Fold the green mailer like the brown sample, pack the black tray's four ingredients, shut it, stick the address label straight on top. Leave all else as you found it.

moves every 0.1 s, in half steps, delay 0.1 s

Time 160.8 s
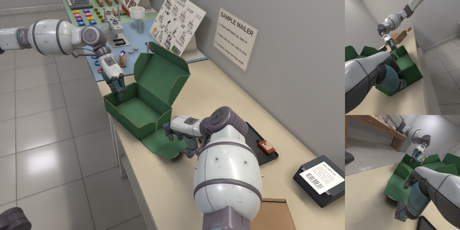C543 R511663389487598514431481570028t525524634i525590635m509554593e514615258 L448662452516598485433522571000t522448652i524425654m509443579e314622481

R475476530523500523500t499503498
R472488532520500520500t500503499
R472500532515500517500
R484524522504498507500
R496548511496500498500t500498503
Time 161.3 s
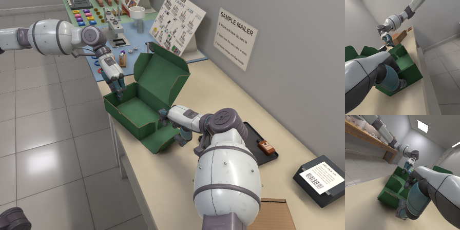C543 R504655396471591530436459565023t524529630i525590635m509554593e514620258 L448662452516598485433522571000t522448652i524425654m509443579e314622481

R500568506493500495500t500494505e500510506
R498574507t500492505e498516507
R499528508507500508500t500496503e496518498
R495490510515500514500e495518494
R492466509t500499501e498504494
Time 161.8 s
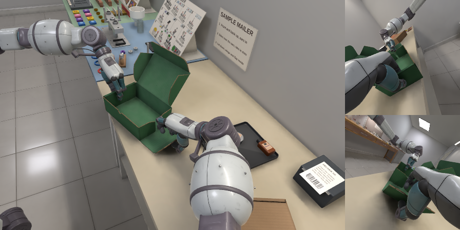C543 R502666397471591528436460565026t524525634i525590635m509554593e513623260 L448662452516598485433522571000t522448652i524425654m509443579e313622481

R491456514500500500500e504484505
R482450521491500492500e511468519
R474452531484500485500t501501499e516456534
R466460537477500477500
R463468543473500476500t501503498
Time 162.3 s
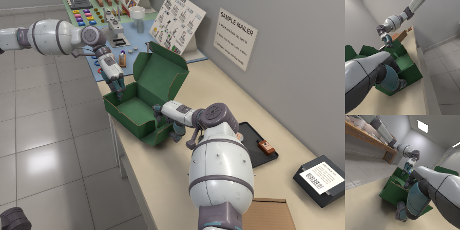C543 R498654401473593527435462566029t524523635i525590635m509554593e515618263 L448662452516598485433522570000t522448652i524425654m509443578e313622481

R459478547475500477500m499500500
R460488546477502477500t501503498
R466496537481502482500t501503498e509460562
R479498524487500488500t501503498
R504496499500500500500
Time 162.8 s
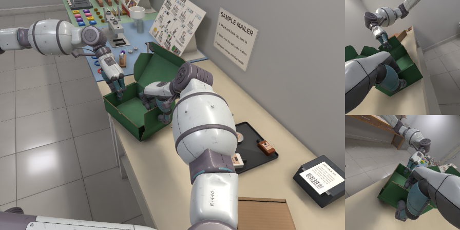C543 R489648411494600506430492571027t524525634i525590635m508555593e519606281 L448662452516598485433522571000t522448652i524425654m509443579e314622481

R529494475515500514500
R548496455523500523500m501499500
R557502447525500526500e486538414
R563508442524500524500e483534419
R565510440518500521500t499499501e482528428
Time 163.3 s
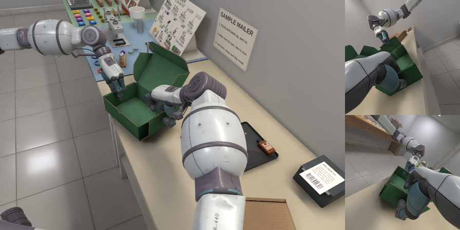C543 R496647404483597518432475569024t525527632i525590635m509554593e517611269 L448662452516598485433522571000t522448652i524425654m509443579e313622481

R556492448e488508450
R547472459496500498500e496484474
R547476459488500489500e498472480
R553496451484500485500e497472479
R556514448483500483500
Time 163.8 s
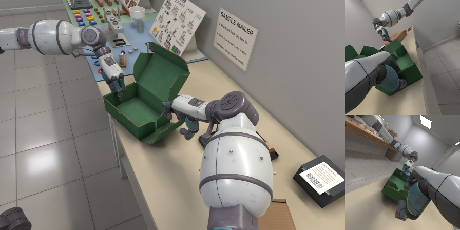C543 R510643390478595523433468567025t524526633i525590635m509554593e514611257 L448662452516598485433522571000t522448652i524425654m509443579e313622481

R550524456482500486500
R534530472488500492500
R519528486
R509520495499500498500
hold
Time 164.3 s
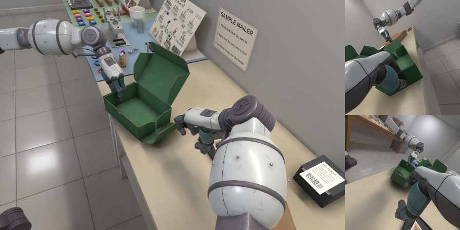C543 R520648379487598512431482570025t524526633i525590635m509554593e514609253 L448662452516598485433522571000t522448652i524425654m509443579e313622481

hold
hold
hold
hold
Rt500499501i500501502
Rt500494510i498509512
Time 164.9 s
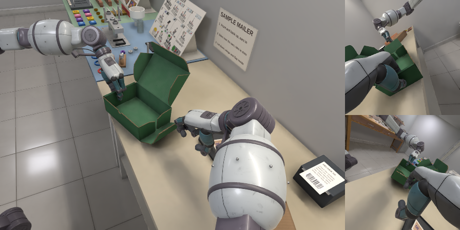C543 R521649379488598512431483570025t524526633i525590635m509554593e513609253 L448662452516598485433522571000t522448652i524425654m509443579e313622481

Rt501480518i497524518
Rt501470517i497531514
Rt500469509i499524506
Rt498481502
Rt497492499i501506499
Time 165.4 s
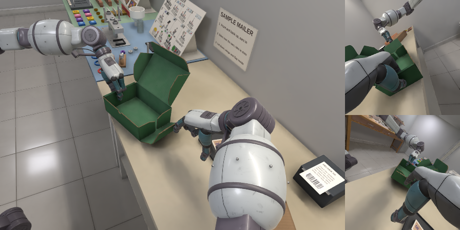C543 R521649379488598512431483570077t525492653i521625654m509554593e513609253 L448662452516598485433522571000t522448652i524425654m509443579e313622481

Rt497496499
hold
Rt501499500i502502500m500500498
Ri502499500
Rt501507502i502496501
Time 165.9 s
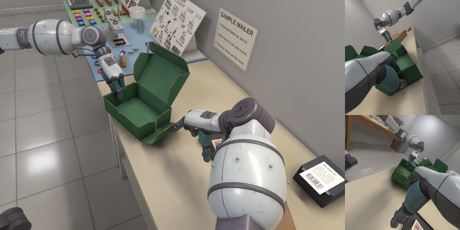C543 R521649379488598512431483570084t523486652i523629653m509554591e513609253 L448662452516598485433522571000t522448652i524425654m509443579e313622481

Ri502496501m499500498
Rt500507502i502500500
Rt501507502i502502500m499500498
Rt501507502i502502500m499500498
Rt501507502i502502500
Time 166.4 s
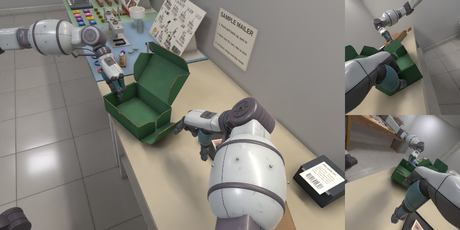C543 R521649379488598512431483570071t523496655i526622656m508554589e513609253 L448662452516598485433522571000t522448652i524425654m509443579e313622481

Rt501507501i502500500m500500498
Rt500503501i502500500m500500498
Rt500499500i502498501
Rt501499500i502496501m500499499
Rt501502501i502498501m500499499
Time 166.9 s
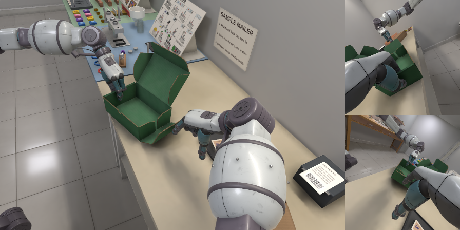C543 R521649379488598512431483570065t524502656i529621656m507554586e513609253 L448662452516598485433522571000t522448652i524425654m509443579e313622481

R500504506501500502500t502517501m500496494
R480508523508500509500t501515501i500503499
R461510540515502517500i500498500e498518501
R454512548519502518500t501510499i500496501e500522506
R454510548520500520500t502511499i500494501e499526508
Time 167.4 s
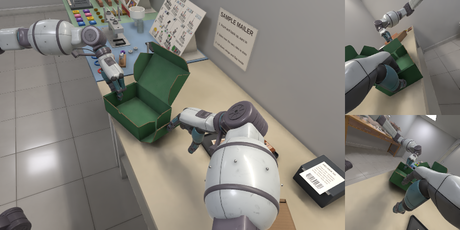C543 R514650384480596520433472569046t526517657i531617657m507550580e513611253 L448662452516598485433522571000t522448652i524425654m509443579e313622481

R454510551520500520500t501511498e499532514
R455508552520500520500t501509498i500502499e499536517
R453508552520500520500t501508498e497540518
R453508552519500518500t501506498e499538523
R454506551513500512500e501526526
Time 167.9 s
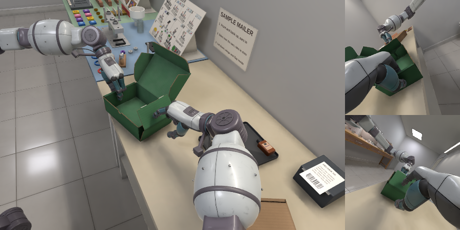C543 R499650400463585538441447561028t528534654i530615657m507550580e513622259 L448662452516598485433522571000t522448652i524425654m509443579e313622481

R457508548503500503500
R465512542492500491500
R474518534481500482500
R483522523479500479500
R491526514480502480500e511466528
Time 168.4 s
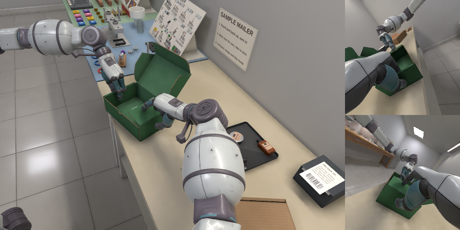C543 R491653409468589532437455564026t528536653i531616657m507550580e515621266 L448662452516598485433522571000t522448652i524425654m509443579e314622481

R497528508483502483500e508470522
R501528504485500486500
R502528499488500489500
R502528496492500491500
R502538496
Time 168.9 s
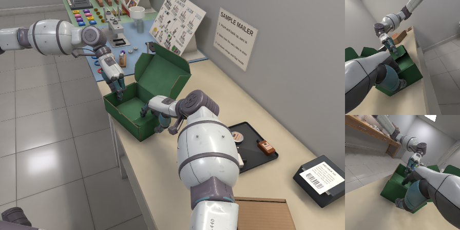C543 R490660409480596520433472569027t528536653i530617657m507550580e517615272 L448662452516598485433522571000t522448652i524425654m509443579e314622481

R503544500
R503548500m501500501
Rm501499503
R501546502493500501500m501498505
Rm500498507
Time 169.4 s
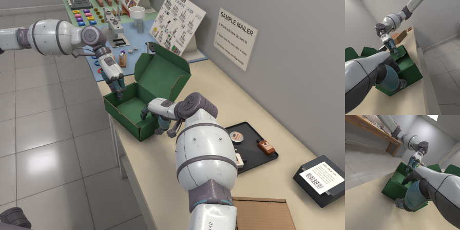C543 R490661408483596521432473568028t528536653i531617656m508550577e517616271 L448662452516598485433522570000t522448652i524425654m509443579e314622481

R501542502m499499508
Rm498500509
Rm498501508
Rm499501506
Rm500501501
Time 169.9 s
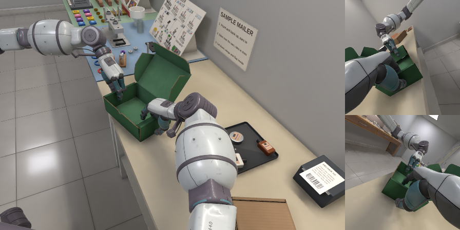C543 R490662409483596521433473569027t528536653i531617657m506550583e517616271 L448662452516598485433522571000t522448652i524425654m509443579e314622481

Rt499496500i499503498m501498502
Rt501517498i499486501m501497501
Ri501482501m501498496
Rt502517498i503482501m501499493
Ri504482499m501499493
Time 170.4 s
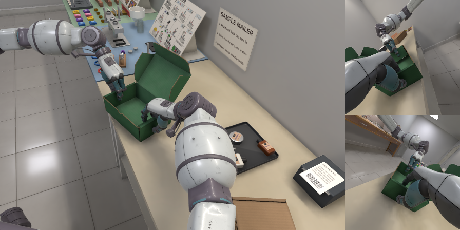C543 R490662409483596520432474569008t529548652i531603657m508551581e517616272 L448662452516598485433522571000t522448652i524425654m509443579e314622481

Rt499514496i503482498m501498494
Rt498519493i502482498m500496496
Rt496521492i499483497m499494498
Rt496522491i497483496m498495500
Rt497523491i496484496m498496503
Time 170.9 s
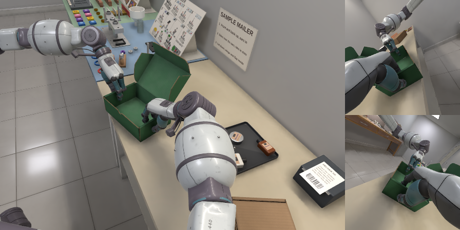C543 R490662409484597520432475569000t528551652i535586656m508548577e517616272 L448662452516598485433522571000t522448652i524425654m509443579e314622481

Rt497523490m498499505
hold
hold
R501526502t494500500i493487497m502507514
R501516502t496512495i492479494m502507511e501494504
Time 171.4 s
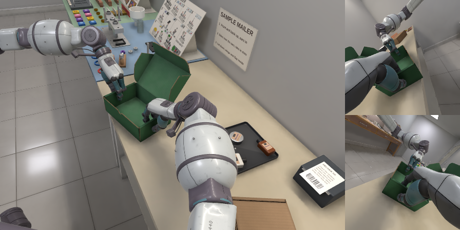C543 R490662408483597520432474569000t527553652i533587656m506547579e517616272 L448662452516598485433522571000t522448652i524425654m509443579e314622481

R501506504t499524489i496467489m502506506
R505498506t502528486i502464486m501502500
R504498505t504530486i504466487m500501497
Rt505531485m500500497
Ri505472489m500500497
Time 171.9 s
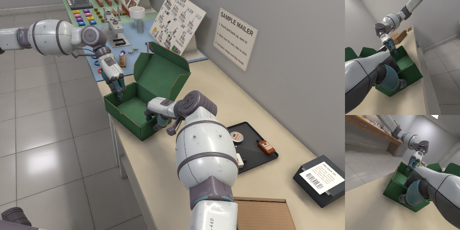C543 R490661408483597519432475569000t521552652i523578654m509555583e517615272 L448662452516598485433522571000t522448652i524425654m509443579e313622481

Rt505532484i505474490m500500497
Rt505533484m500501497
hold
hold
R501512504t503528487i502476491m500499498
R501524504t503525489i502479492
